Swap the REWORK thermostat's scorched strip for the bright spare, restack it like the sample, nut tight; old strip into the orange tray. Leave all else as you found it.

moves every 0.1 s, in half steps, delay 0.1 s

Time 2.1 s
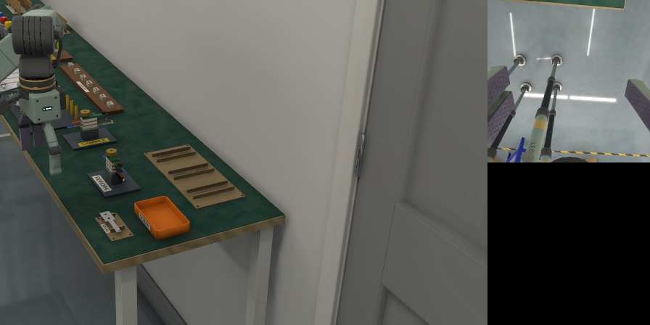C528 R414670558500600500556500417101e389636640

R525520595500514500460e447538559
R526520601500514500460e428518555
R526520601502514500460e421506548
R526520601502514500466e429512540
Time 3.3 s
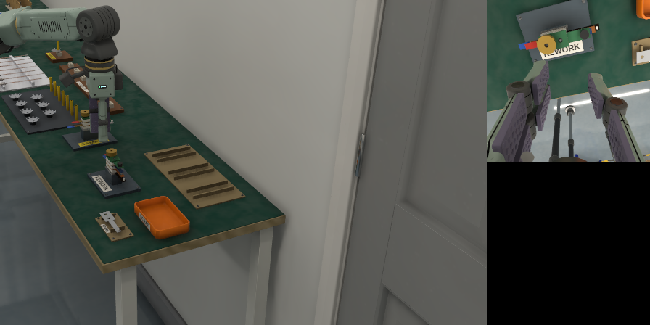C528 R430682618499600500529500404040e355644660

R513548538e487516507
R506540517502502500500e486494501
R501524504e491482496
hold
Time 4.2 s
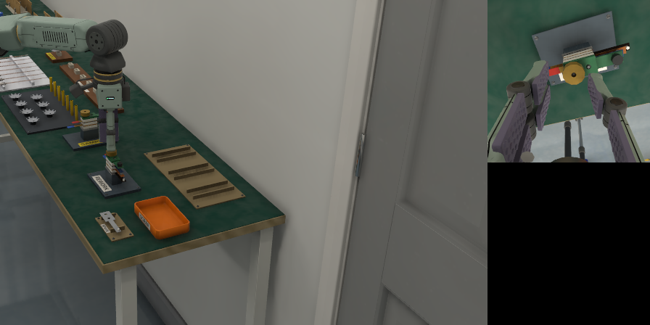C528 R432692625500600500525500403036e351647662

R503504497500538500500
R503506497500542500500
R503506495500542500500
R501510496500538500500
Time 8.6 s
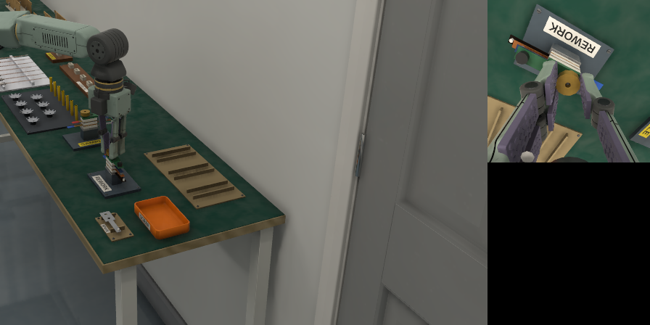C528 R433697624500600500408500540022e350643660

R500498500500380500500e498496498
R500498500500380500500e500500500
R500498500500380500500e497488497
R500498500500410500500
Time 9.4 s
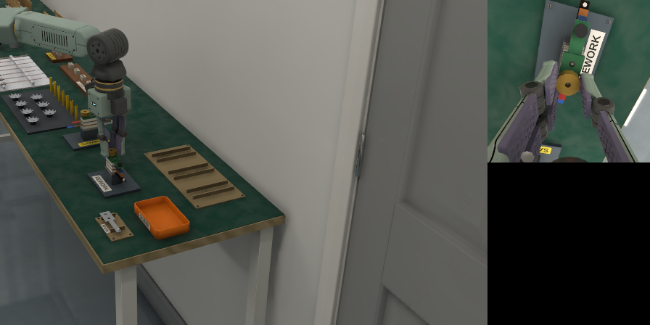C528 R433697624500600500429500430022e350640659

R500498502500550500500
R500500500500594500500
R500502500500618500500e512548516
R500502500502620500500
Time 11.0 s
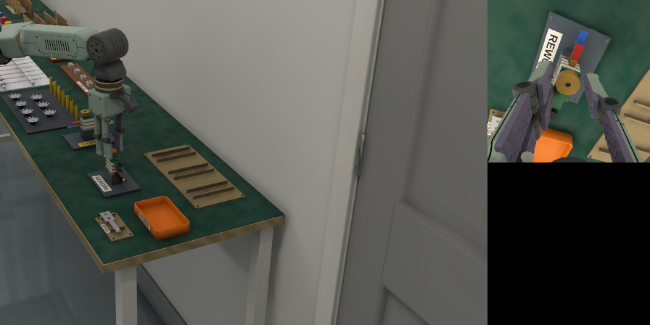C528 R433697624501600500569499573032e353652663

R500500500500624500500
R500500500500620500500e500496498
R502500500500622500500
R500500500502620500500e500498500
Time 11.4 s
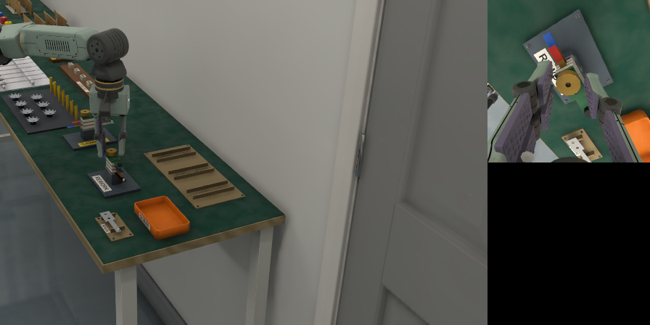C528 R433697624500600500600500492032e353652663

R500500498502622500500e500492498
R500500498500622500500e498498500
R498500500500620502500e500498500
R500500500500620502500
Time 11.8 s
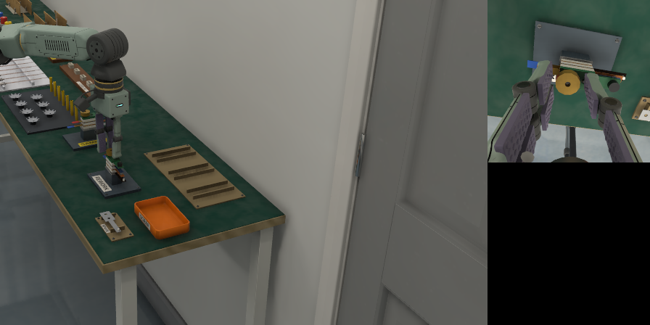C528 R433697624500600500548500412032e353652663

R500500500500622500500
R500500500500612500500
R498500500502572500500
hold
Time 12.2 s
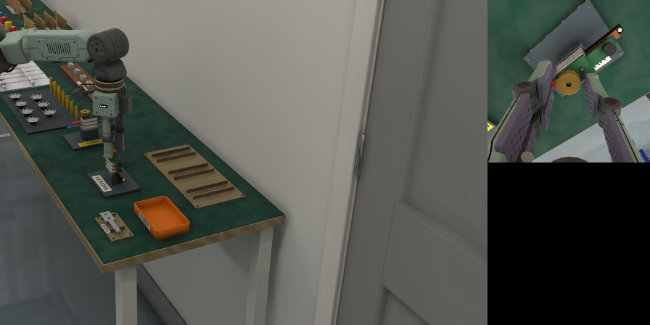C528 R433697624500600500475500403032e355658664

R500500500500504500500
hold
hold
R500500500500450500486e493476495
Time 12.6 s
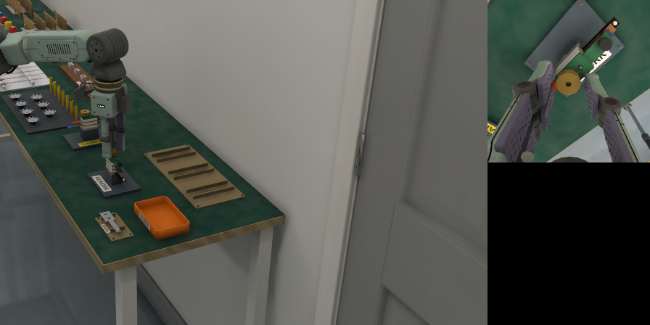C528 R433697624500600500473500404032e355658664

R502500500500402500500
R500500500500378500500
R500500500500380500500
R500500500500378498500
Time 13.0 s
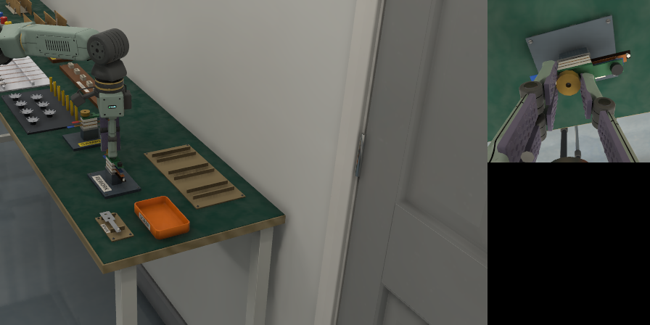C528 R433697624500600500549500413023e353650662

R500500500500380498492
R500500500498380500500
R500500500498378500500e496478493
R500500500500380500504e497488497
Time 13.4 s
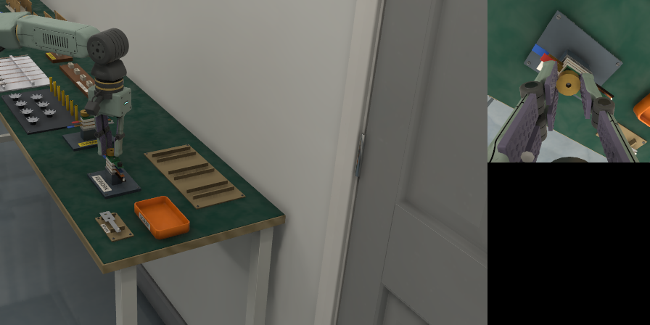C528 R433697624500600500598500482022e350643660

R500500500500378500500e500504502
R500500500500380500500e500496498
R500500500500378500500e500504502
R500500500500380500500e498496498
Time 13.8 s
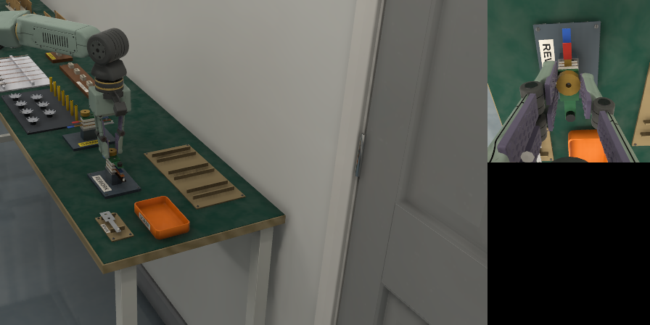C528 R433697624500600500576500565022e350643660

R500500500500378500500e500504502
R500500500500380498500e498496498
R500500500500382498500e498500500
R500500502500378500500e500500500
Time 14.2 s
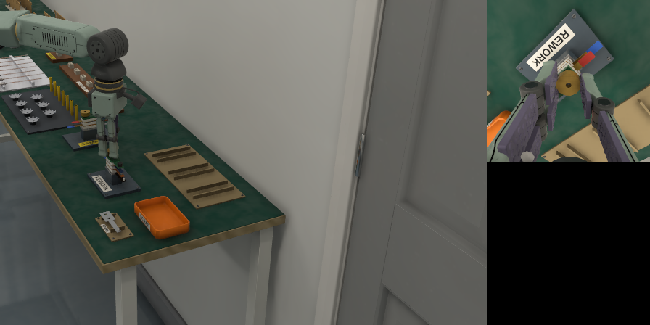C528 R433697624500600500499500600022e350642660

R500500502500376500500e503510503
R500500502500378500500e500500500
R500500500500380500500e500502500
R500500500500380500500e498494498
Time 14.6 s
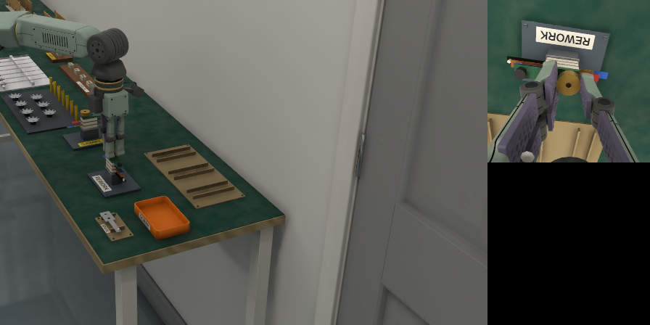C528 R433697624500600500422500563022e350643660

R500500500500378500500e498504502
R500500502500378500500e498496498
R500500502500380500500e498502500
R500500500500378500500e495490497
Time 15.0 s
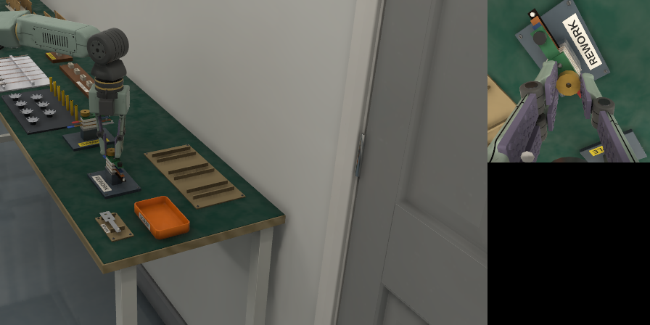C528 R433696624500600500400500490022e350643660

R500500500500386500500
R498500500500426500500
R498500500500472500500
hold
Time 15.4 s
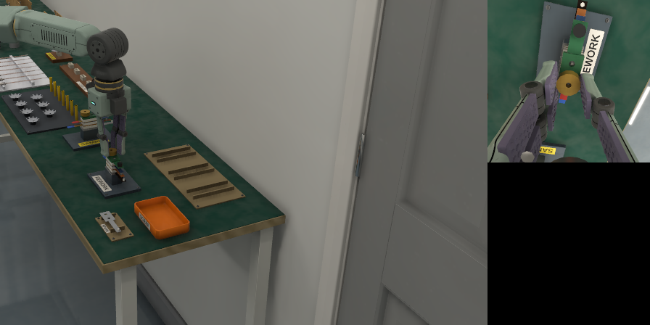C528 R433696624500600500427500431022e349638659

hold
R498500500502550500510
R498500500502598500500
R500500500500620500500e512550518
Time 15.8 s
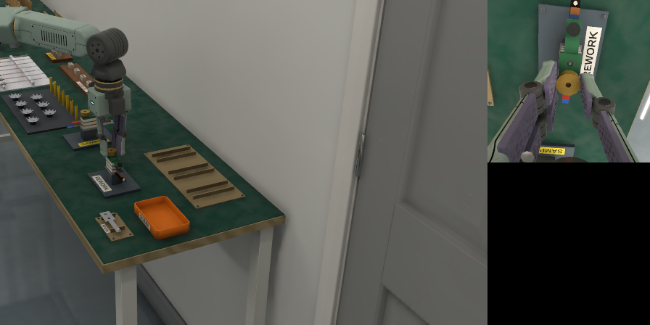C528 R433696624501600500409501459028e350642660

R500500502500622502500
R500500500500620502500
R500500500502622500500
R500500500500622500500e503512503
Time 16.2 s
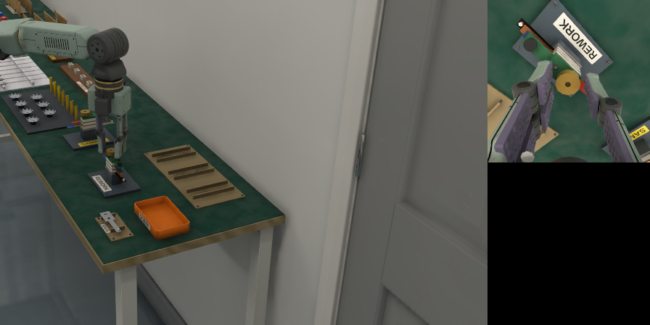C528 R433696624500600500410500544032e352651663

R500500502500622500500
R500500502500622500500e500498500
R500502500500620500500e500500500
R500500500502620500500e500500500
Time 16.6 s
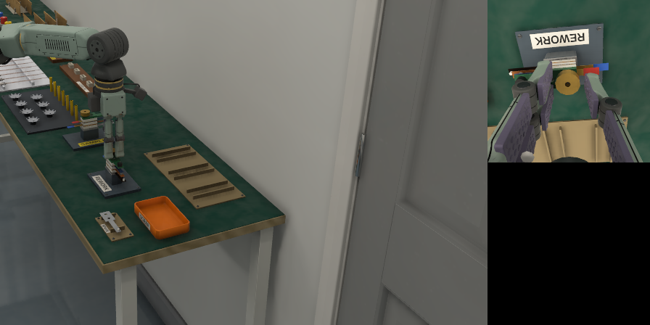C528 R433696624500600500468500595032e353652663

R500500500500620500500e498500500
R502500500500620500500e502502500
R502500500500622500500e500494498
R500500500500620500500
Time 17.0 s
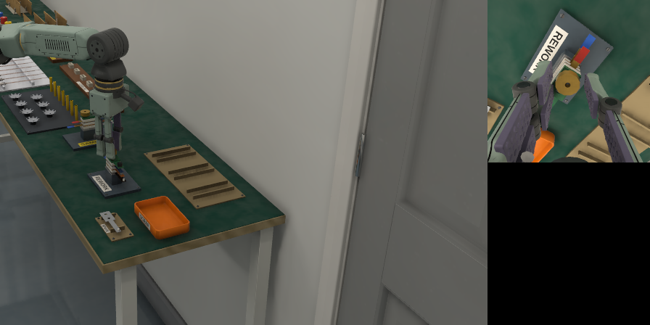C528 R433697624500600500552500585032e353652663

R500498500500620500500e500498500
R500500498500618500500e502500500
R500500498502622500500e500492498
R500502500500622500500e500500500
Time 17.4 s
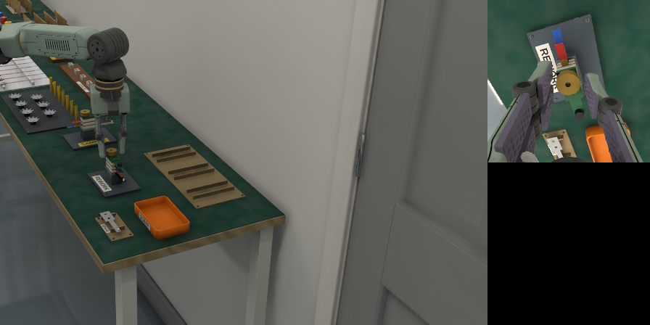C528 R433696624500600500600500503032e353652663

R500500500500620500500e502502500
R500500500500620500500e498500500
R500500500502622500500e500506502
R500500500502620500500e500494498
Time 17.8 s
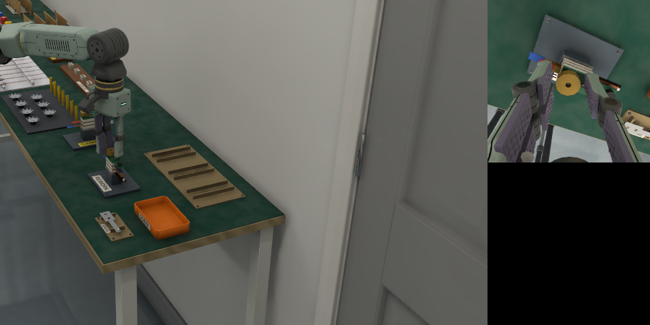C528 R433696624500600500567500426032e353652663

R500500498500622500500e502502500
R498498500500622502500
R500500500500614500500
R502502500500574500500
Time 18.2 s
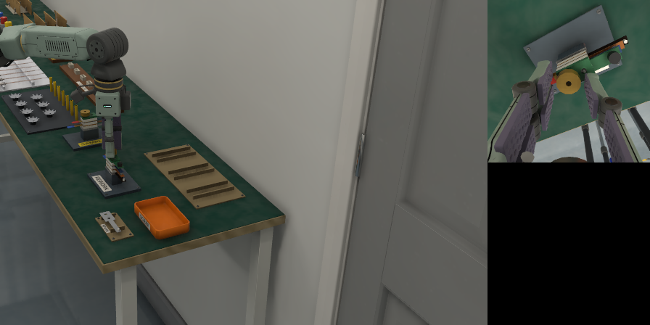C528 R433696624500600500486500401032e354656664

hold
hold
hold
R500500500500452500486
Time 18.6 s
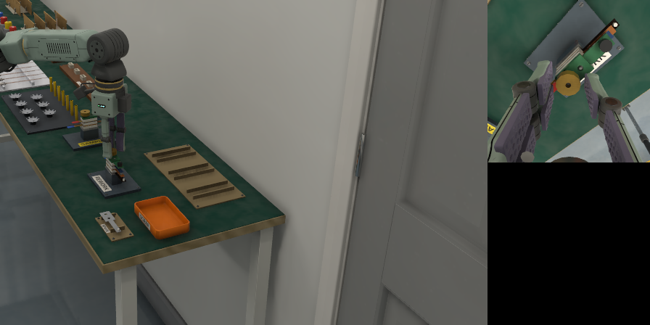C528 R433697624500600500474500403032e355657664

R500498500500402500500
R500498500500380500500
R500500500500378500500e486456491
R500500502500378500492
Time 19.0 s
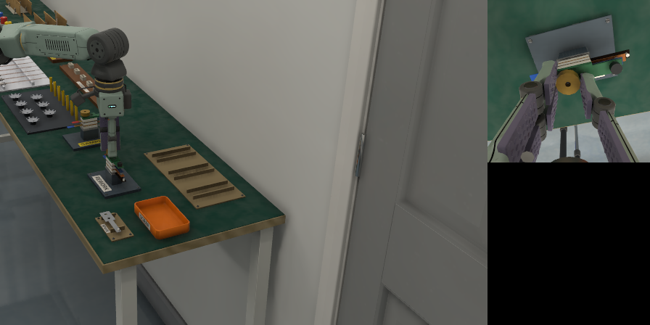C528 R433696624500600500539500408023e353652663

R500500502500376500500
R500500502500376500500e492468490
R500500502500378500504e495486495
R500500502500378500500e498500500
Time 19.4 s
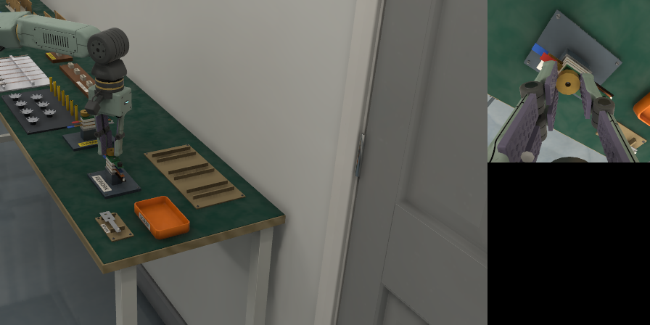C528 R433696624500600500599500483022e351643660

R500500502500378500500e498504502
R500500500500380500500e498500500
R500500500500380500500e498498500
R500500500500380500500e498498500
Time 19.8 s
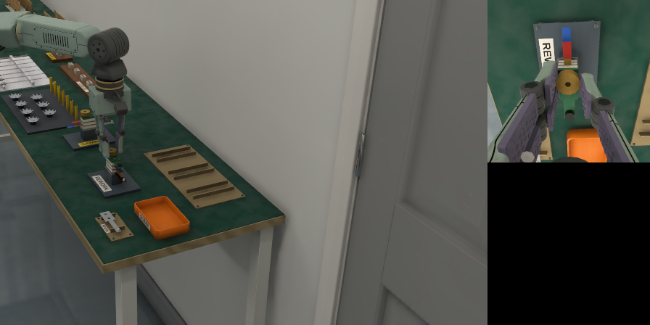C528 R433696624500600500575500566022e351643660

R498500500500380500500e498500500
R498500500500380500500e498500500
R498500500500378500500e498500500
R500500500500380500500e498500500
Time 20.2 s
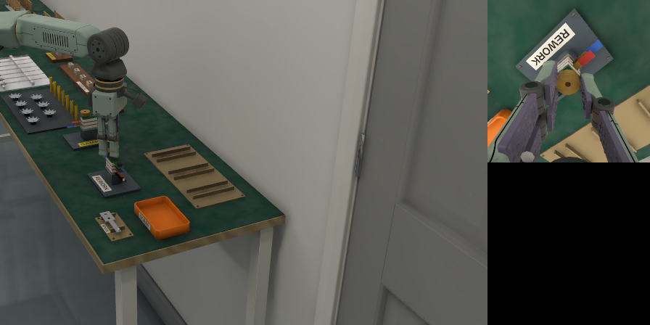C528 R433696624500600500509500600022e350643660

R500500500500378500500e498500500
R500500500500378500500e498500500
R500500500500378500500e498500500
R500500500500380500500e498498500
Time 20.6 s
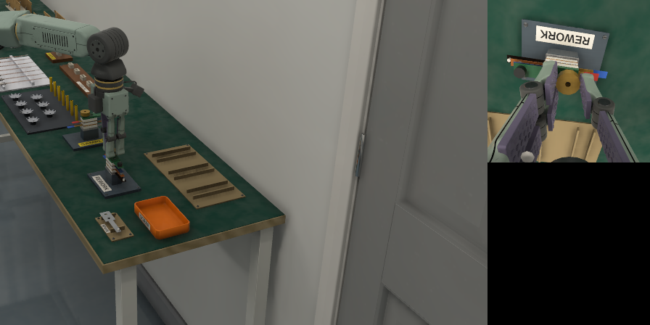C528 R433696624500600500422500562022e350643660

R500500500500378500500e500498500
R500500500500378500500e498500500
R500500500500378500500e500502500
R500500500500378500500
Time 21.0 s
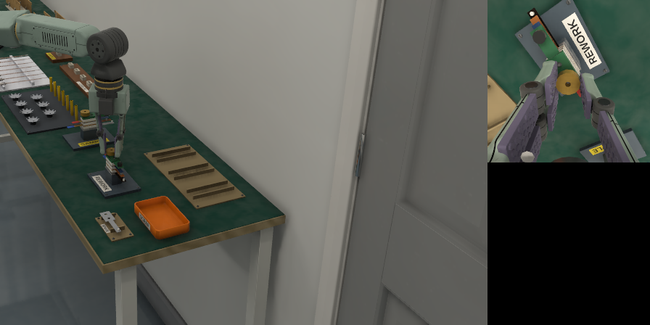C528 R433696624500600500402500479022e350642660

R500500500500384500500
R500500500500426500500
R500500500500472500500
hold
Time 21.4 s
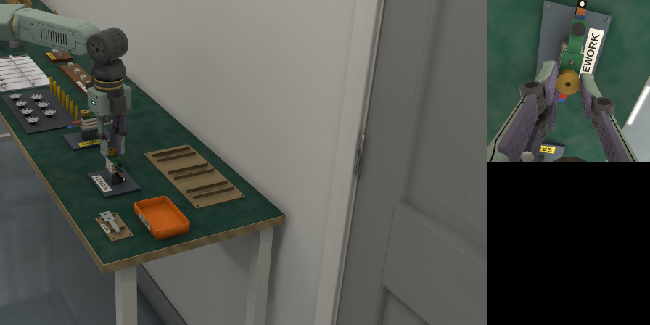C528 R433696624500600500428500431022e349637658

hold
R500500500500550500510e506522509
R500500500500598500500
R500502500500620500500
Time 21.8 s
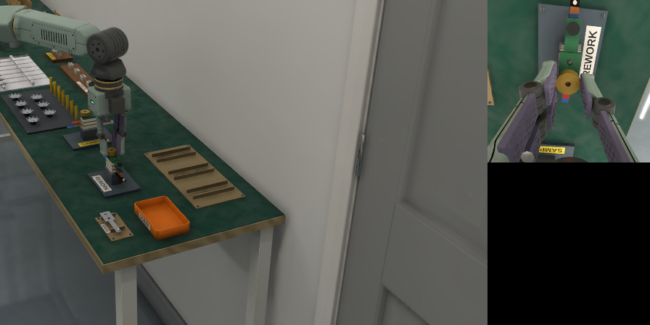C528 R433696624500600500414500449025e349638659

R500500500502622500500e514548515
R500500500502618500500
R500500500500620500500
R500500500500622500500e508526507
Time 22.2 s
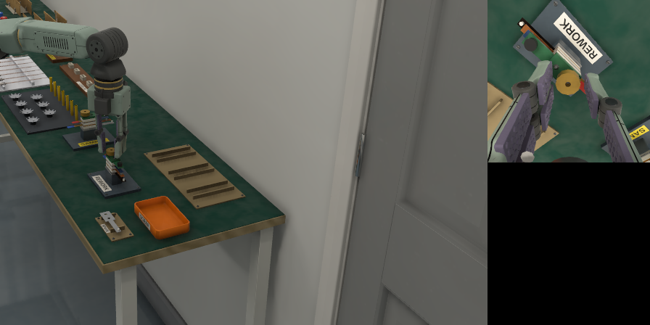C528 R433696624500600500406500534032e352648662

R500500502500620500500e504508501
R500500500500620500500
R500500500500622500500e500496498
R502502500502622500500
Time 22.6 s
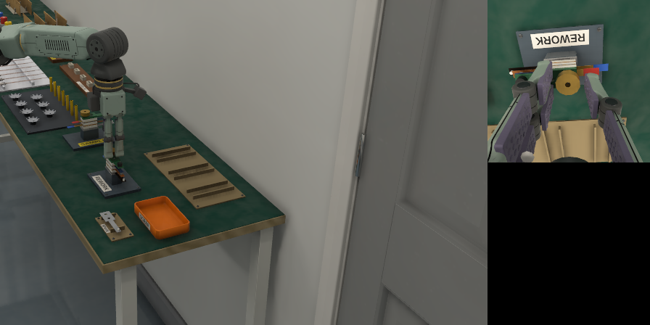C528 R433696624500600499477501597032e353652663

R500500500502622500500e500492498
R502500500500620500500e502498500
R500500502500622500500e500494498
R500500500500620500500e500500500
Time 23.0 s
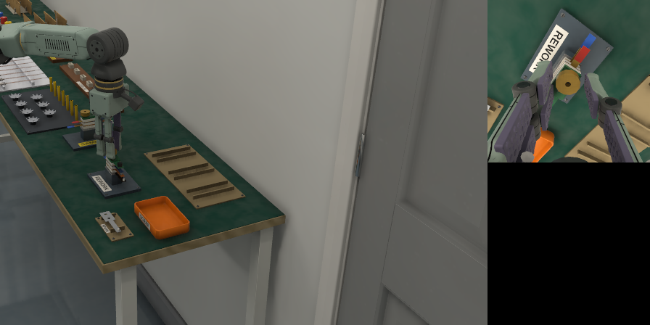C528 R433696624500600500552500586032e353652663

R500500500500620500500e502502500
R500500498500620500500e502494498
R500500500500622500500
R500498500502622500500e500498500
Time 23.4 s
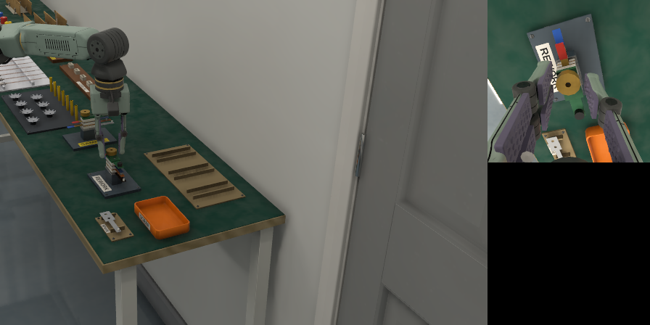C528 R433696624500600500600500504032e353652663

R500502500500620500500e502502500
R500500498500618500500e500492498
R500500500500622500500e500500500
R500500500502620500500e500498500
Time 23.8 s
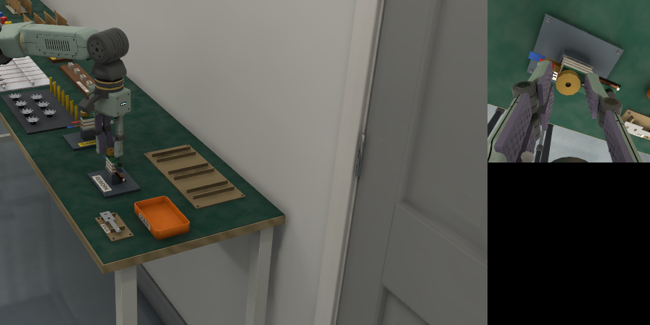C528 R433696624500600500567500425032e353651663

R500500500500620500500e500500500
R500500500500624500500
R498500500500612500500
R500500498500572500500
